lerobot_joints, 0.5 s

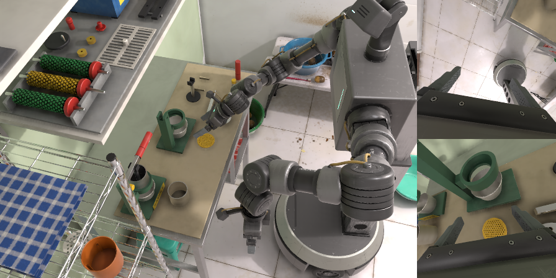R joints 41 9 -53 97 -19 -81 87, 629 -20 88, 73 8 -68, -11 -97 -24, 107. L joints -16 129 6 118 -60 26 133, 389 498 280, 0 0 -100, 0 -100 0, 110. Torso joints 762. Base. Camera 380 970 1371, 13 -58 -80, -99 -12 -7
{"right_j1.pos": 40.6, "right_j2.pos": 9.1, "right_j3.pos": -53.3, "right_j4.pos": 96.6, "right_j5.pos": -19.2, "right_j6.pos": -81.1, "right_j7.pos": 87.2, "right_grip.pos": 98, "left_j1.pos": -15.9, "left_j2.pos": 128.7, "left_j3.pos": 6.3, "left_j4.pos": 118.1, "left_j5.pos": -59.8, "left_j6.pos": 26.2, "left_j7.pos": 133.1, "left_grip.pos": 100, "t1.pos": 761.6, "forward.pos": 0.0, "left.pos": 0.0, "turn_left.pos": 0.0}

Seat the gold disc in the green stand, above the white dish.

{"right_j1.pos": 37.2, "right_j2.pos": -12.0, "right_j3.pos": -26.2, "right_j4.pos": 80.4, "right_j5.pos": -25.2, "right_j6.pos": -103.6, "right_j7.pos": 72.4, "right_grip.pos": 98, "left_j1.pos": -15.9, "left_j2.pos": 128.8, "left_j3.pos": 6.3, "left_j4.pos": 118.2, "left_j5.pos": -59.8, "left_j6.pos": 26.2, "left_j7.pos": 133.2, "left_grip.pos": 100, "t1.pos": 761.5, "forward.pos": -0.1, "left.pos": 0.0, "turn_left.pos": 0.0}
